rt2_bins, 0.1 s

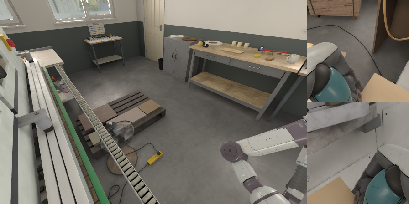R 704 -184 649, 58 32 -75, 47 -88 -1, 0, tips 30 55 100, 26 61 154, 9 54 93. L 799 274 655, 21 -42 -88, -75 -65 13, 0, tips 30 -55 100, 25 -63 155, 9 -55 93. Base. Camera 854 -600 1518, -61 -51 -61, -64 77 -2

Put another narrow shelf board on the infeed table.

0 129 128 146 128 128 128 255 128 128 128 128 128 128 128 128 128 128 128 146 128 128 128 255 128 128 128 128 128 128 128 128 128 128 128 128
